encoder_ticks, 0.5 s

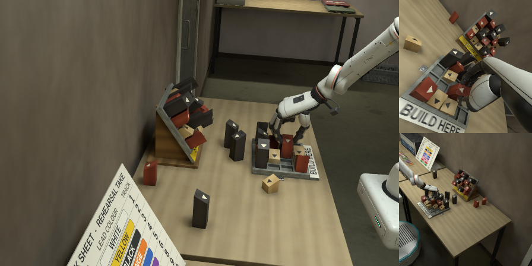R joints 54 0 138 64 25 -124, 394 -325 96, -1 -23 -97, 100 -7 1, 33, tips 21 36 177, 34 90 178, 9 91 178, -14 61 80, -31 59 72. Torso joints 508. Base. Camera 698 1163 814, 1 -90 -44, -100 -4 6
2665,2048,3618,2781,2336,642,33,21,36,177,34,90,178,9,91,178,-14,61,80,-31,59,72,508,0,0,2048

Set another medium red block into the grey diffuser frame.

2664,2061,3621,2827,2329,596,19,24,75,164,31,70,172,8,74,171,-14,61,79,-30,59,73,508,0,0,2048
